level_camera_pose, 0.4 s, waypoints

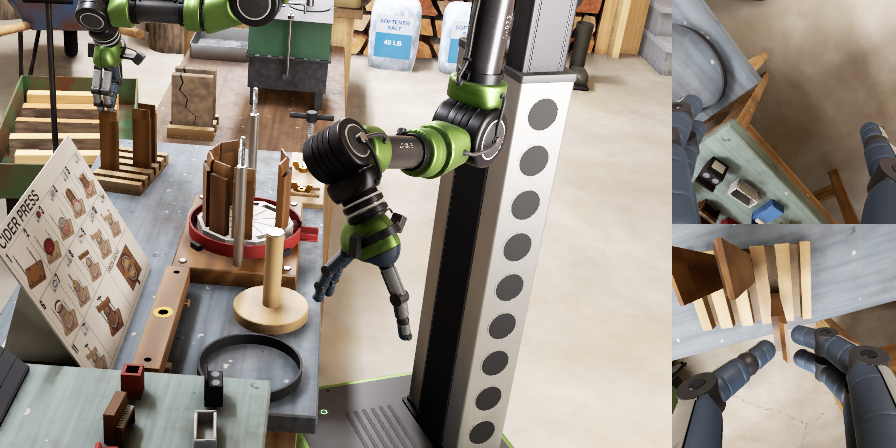R -452 717 1964, -1 100 -8, -16 -8 -98, 14, tips 0 -16 146, 12 14 147, -12 15 147. L 97 694 1129, 0 100 0, 77 0 -64, 126, tips 0 75 145, 12 -74 147, -12 -74 147. Base. Camera 905, 4 44 90, 100 -8 0
R387679741499600492484492402014t500500500i500500500m500500500 L524674532500600500577500436126t500500500i500500500m500500500 B500500500

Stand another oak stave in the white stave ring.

R387684740499600492484492402014t500501500
